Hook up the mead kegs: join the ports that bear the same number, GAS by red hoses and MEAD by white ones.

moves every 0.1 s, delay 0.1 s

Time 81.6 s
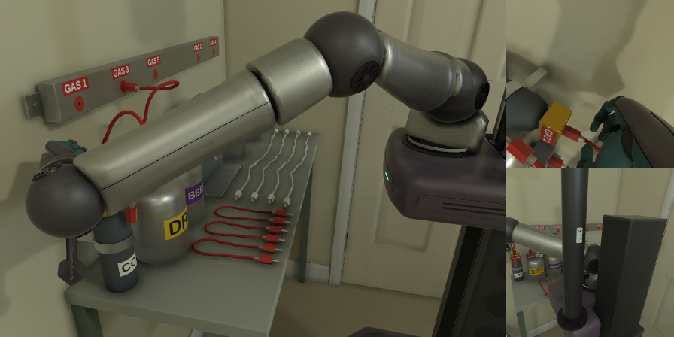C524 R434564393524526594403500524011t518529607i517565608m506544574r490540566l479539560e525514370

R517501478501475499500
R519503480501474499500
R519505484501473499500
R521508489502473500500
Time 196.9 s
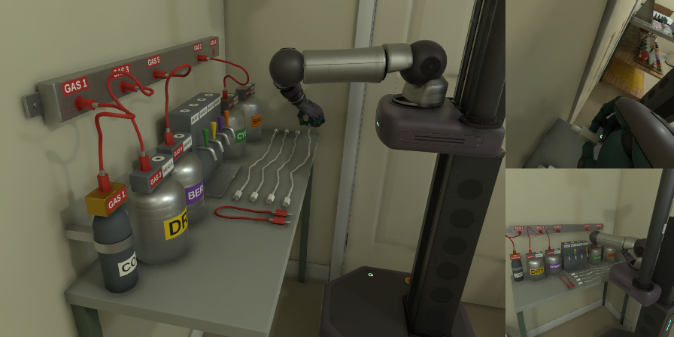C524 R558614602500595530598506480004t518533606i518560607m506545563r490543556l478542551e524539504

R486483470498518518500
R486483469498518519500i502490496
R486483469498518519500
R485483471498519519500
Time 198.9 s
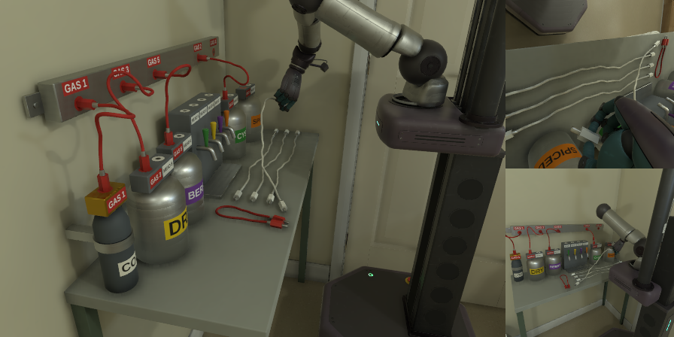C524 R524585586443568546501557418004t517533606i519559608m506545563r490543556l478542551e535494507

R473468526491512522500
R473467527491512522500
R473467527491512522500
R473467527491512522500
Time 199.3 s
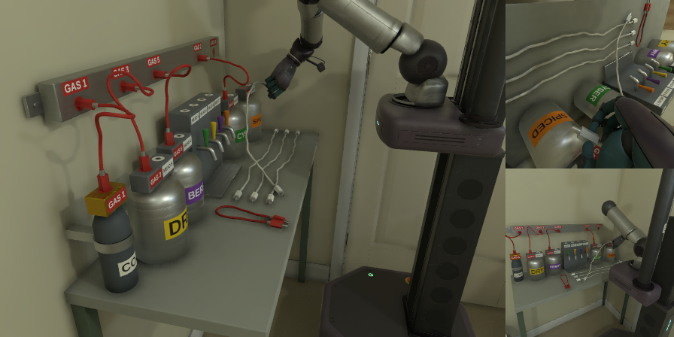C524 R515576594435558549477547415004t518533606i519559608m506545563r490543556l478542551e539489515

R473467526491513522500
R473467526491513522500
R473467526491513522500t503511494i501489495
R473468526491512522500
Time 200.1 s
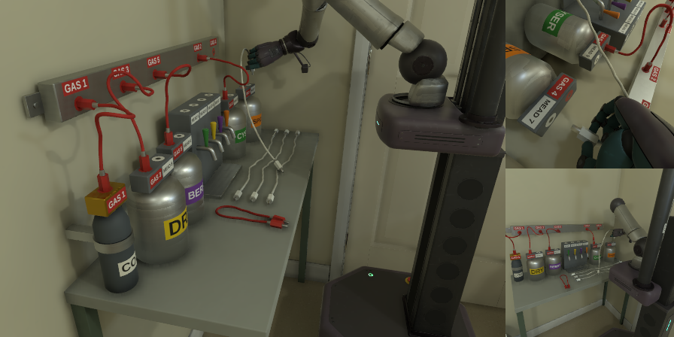C524 R498556610428536559441513420004t519533606i518559608m506545563r490543556l478542551e546485528

Rt502510495i502491496
R499497501499501502500
Rt499510495i502489495
R501499500
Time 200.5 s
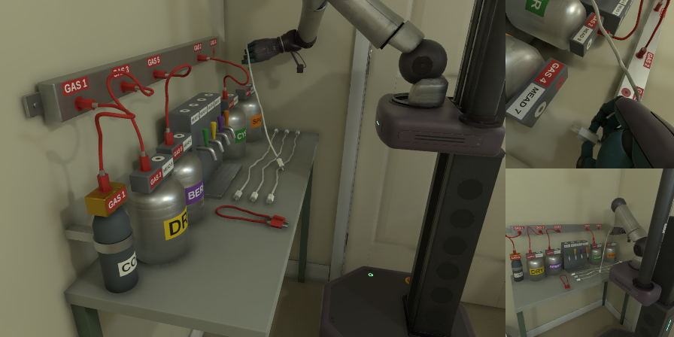C524 R495552613428532561437506422004t519533606i519559608m506545563r490543556l478542551e547485529

hold
hold
hold
hold
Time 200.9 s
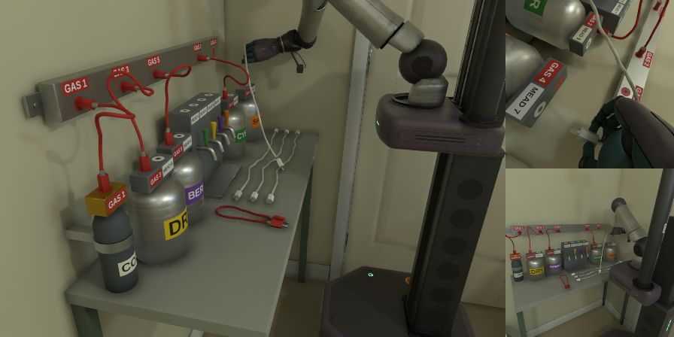C524 R495552613428532561437506423003t517533606i518559608m506545563r490543556l478542551e547485529

hold
hold
hold
R501507499499500501500e495507502
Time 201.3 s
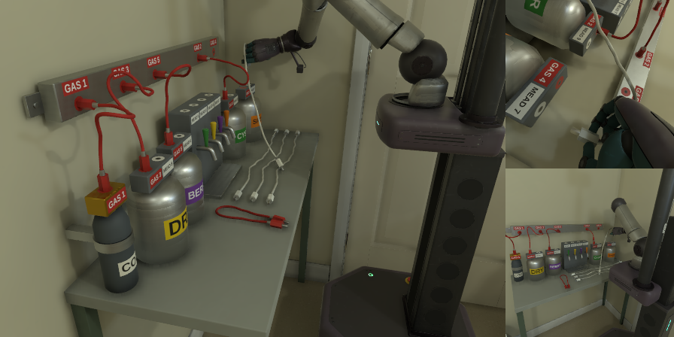C524 R495552613428532561437506423003t517533606i518559608m506545563r490543556l478542551e547485529

R501514499498501503500
R501523498497501504500
R501526498497502505500
R501526499
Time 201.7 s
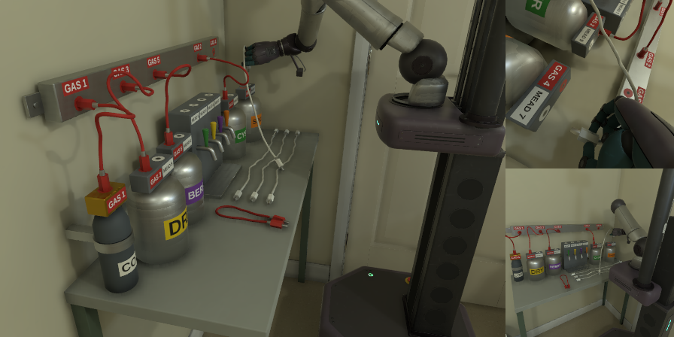C524 R495556613427531561437503423003t517533606i518559608m506545563r490543556l478542551e546487530

R500522499498501503500
R501517499
R501512499
R501507499
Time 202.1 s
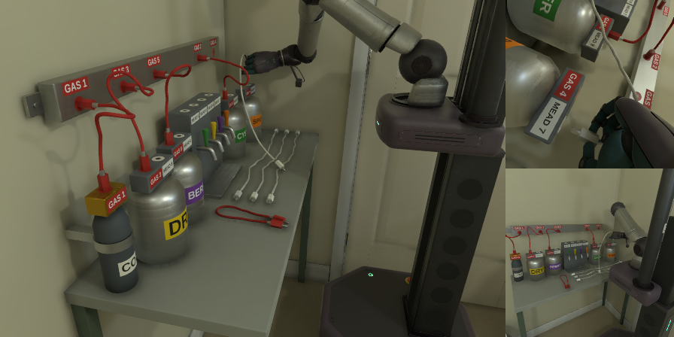C524 R495563613427530561436499424003t517533606i518559608m506545563r490543556l478542551e544491534

hold
hold
hold
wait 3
R501499499
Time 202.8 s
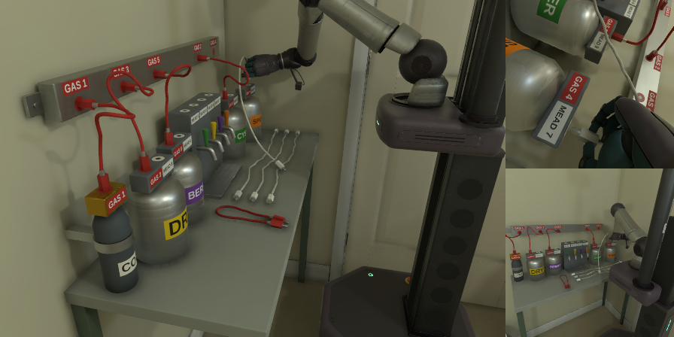C524 R495565612427530561435499424003t517533606i518559608m506545563r490543556l478542551e544492534

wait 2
R502499499
R503500499
R504500499
R504501499
hold
R502500499
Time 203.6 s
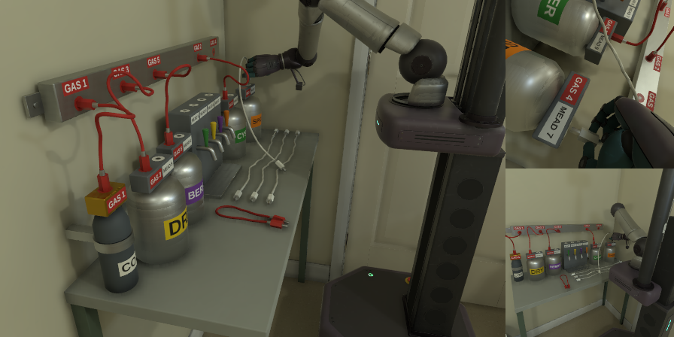C524 R496565612427530561435499424003t517533606i518559608m506545563r490543556l478542551e544492534

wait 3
R501500499
R502501499
R502502499
R502504500
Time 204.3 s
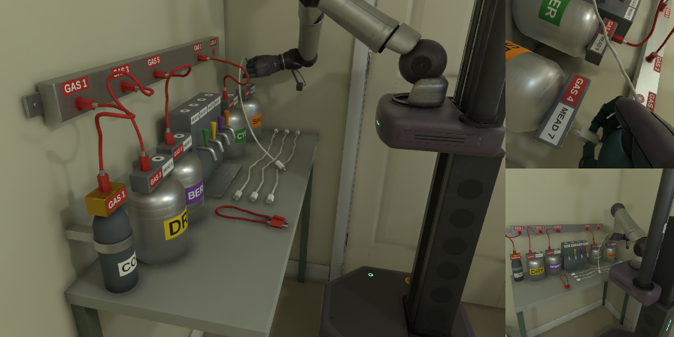C524 R496566612427530561435499424003t517533606i518559608m506545563r490543556l478542551e544492534

R501505500
R501505500
Rt502512494i502488494
Rt503514493i503486492
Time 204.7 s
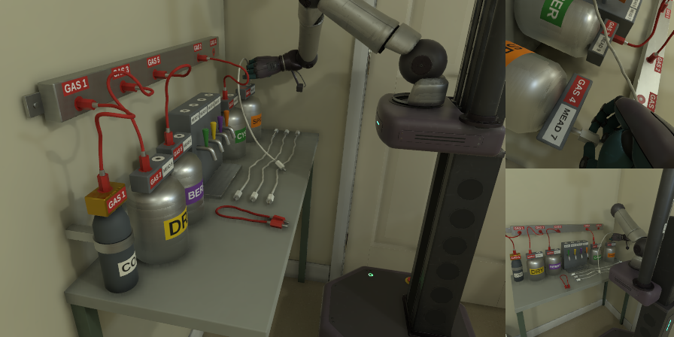C524 R496567612427530561436499424003t516533606i518559608m506545563r490543556l478542551e543493535

R501504500t504516491i503484491
Rt505518490i504482489
Rt505520488i504480488
Rt505522487i504479486
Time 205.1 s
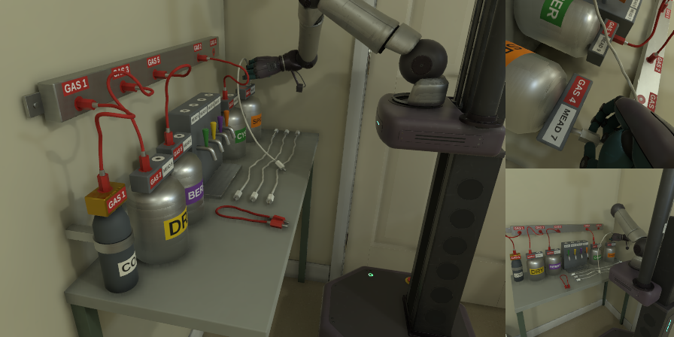C524 R496567612427530561436499424003t515534606i519559607m506545563r490543556l478542551e543493535

hold
R502503500
R502501500
R502499500
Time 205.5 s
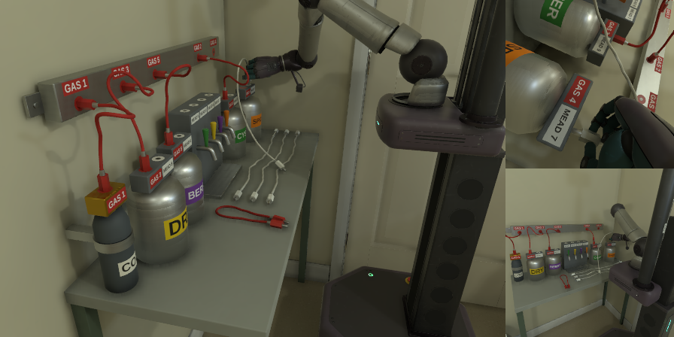C524 R496567612427530561436499424002t515534606i518559607m506545563r490543556l478542551e543493535

R502497500
R502495500
hold
Rt505518490i503482489m500501499
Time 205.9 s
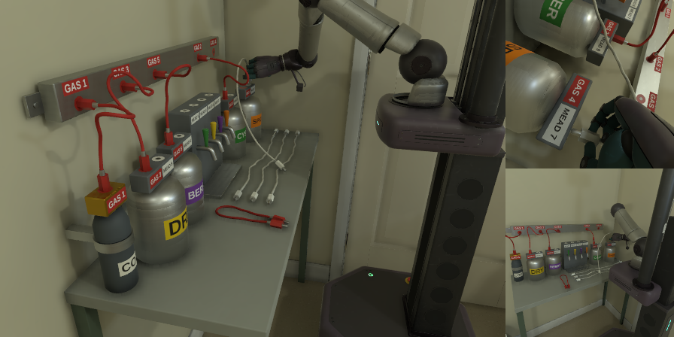C524 R496566612427530561435499424002t515534606i519558607m506545563r490543556l478542551e543493535

Rt505513493i503486493m500501498r500501499l500500499
Rt504510495i501490495
hold
Rm500500501r500499500
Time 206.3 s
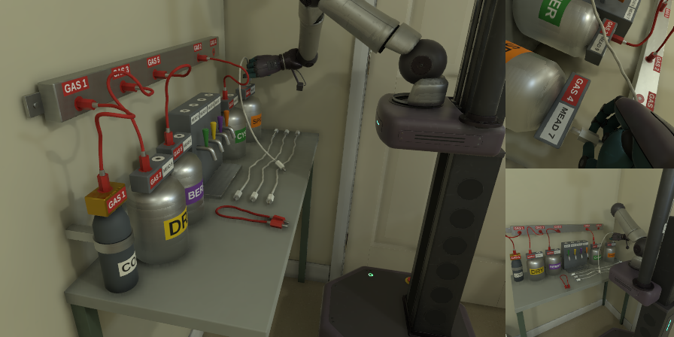C524 R496566612427530561435499424004t517533607i518558608m506546561r490544555l478542550e544492534

hold
hold
hold
hold
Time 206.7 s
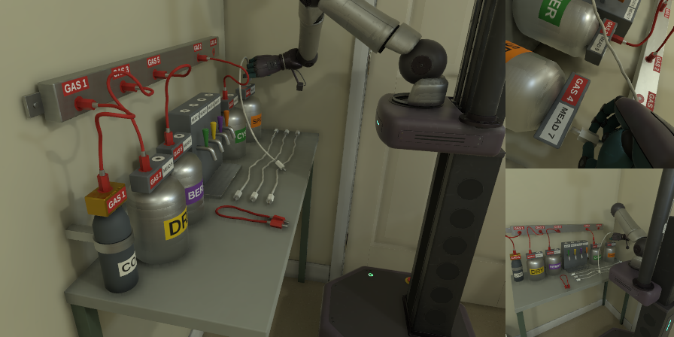C524 R496566612427530561435499424004t517533607i518558608m506546562r490543555l478542550e544492534

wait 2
R500499500500499497500
R499500500500499494500
R497500500500498492500
R497502500500498492500
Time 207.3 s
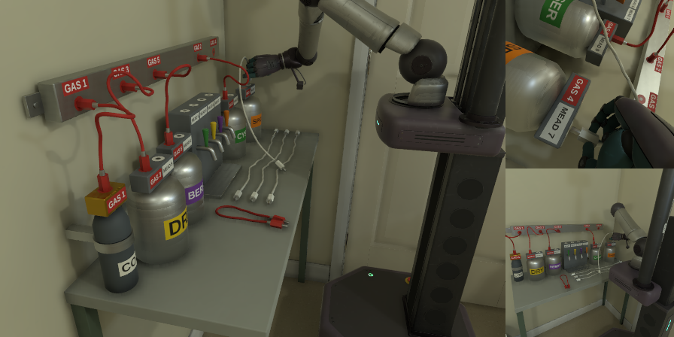C524 R496566612428533561436501423004t517533607i518558608m506546562r490543555l478542550e544492534

R498503500
R500505500
hold
R501504500500500499500t502512494i502488494r500500501l501500501
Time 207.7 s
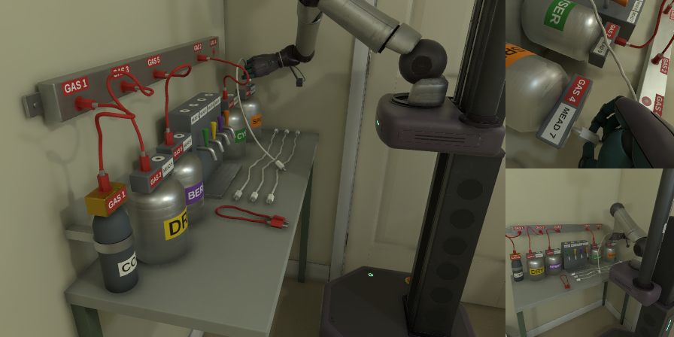C524 R495567612429537559438505422004t517533607i518559608m506546562r490543555l478542550e543492533

R501504500t503514492i503486492
Rt503516491i503484491
Rt504518489i504482489
Rt505520488i504481488
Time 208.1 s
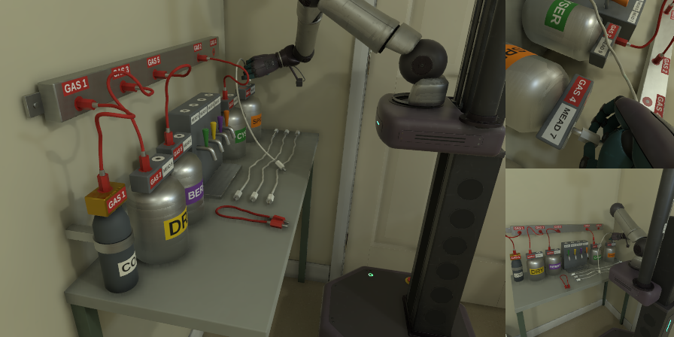C524 R495567612429537559438505422003t516534606i519558608m506546562r490543556l478542551e543492533

Rt505522486i504479486
hold
Rt505521487
hold
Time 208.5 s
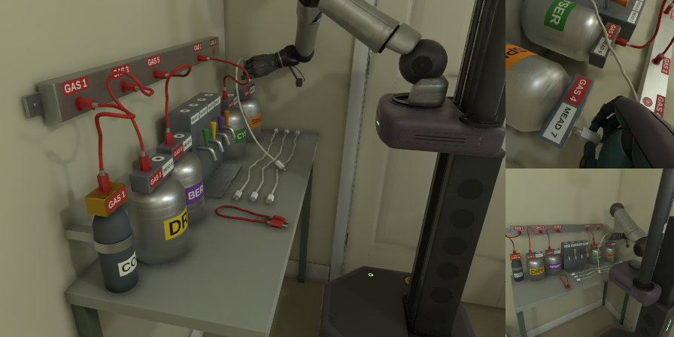C524 R495567612429537559438505422003t516534605i518559608m506546562r490543556l478542551e543492533

R503500501
R503498501
R503496502
R502496501
